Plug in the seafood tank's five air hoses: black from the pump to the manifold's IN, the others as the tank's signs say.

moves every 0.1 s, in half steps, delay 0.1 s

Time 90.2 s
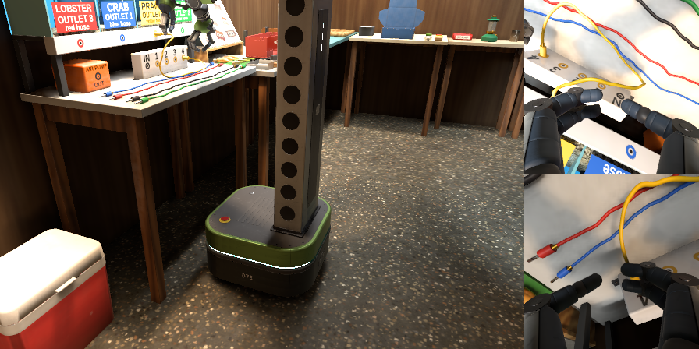C525 R428556709478598504432488427024t500479629i512520630m488520630e508475672 L405532646482596523498524403023t500520630i512481630m488480630e464474579

R532492526502542499500 L476524378496456501500
R528496528501544497500 L474524379496456500500
R525500531501544497500 L473524382496456500500
R522502534502544499500 L474524384495456498500
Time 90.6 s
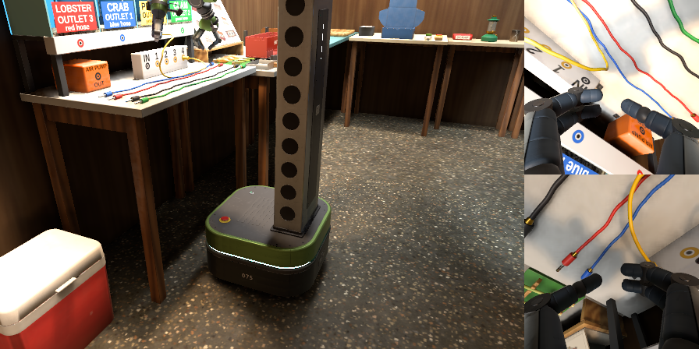C525 R433554713480597509418488444024t500479629i512520630m488520630e509475672 L401535627477596518521523405023t500520630i512481630m488480630e470475570

R520506535502542499500 L474524384493456498500
R517508536502542499500 L474522385493456498500
R514514535502542499500 L474524385492456497500
R509518535502544499500 L472526391492456497500
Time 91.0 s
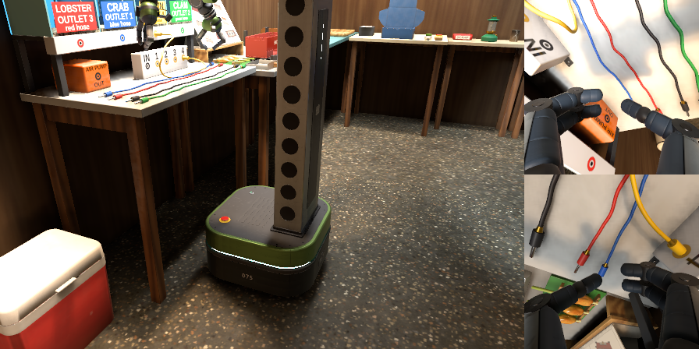C525 R437555720484598516405489471024t500479629i512520630m488520630e505474674 L395540604474596508549520415023t500520630i512481630m488480630e473475567

R507522534502544499500 L468532397491456495500
R504524531500544500500 L463542405491456495500
R500528528500542500500 L454554415493458494500
R495530526502542499500 L445568427494458496500
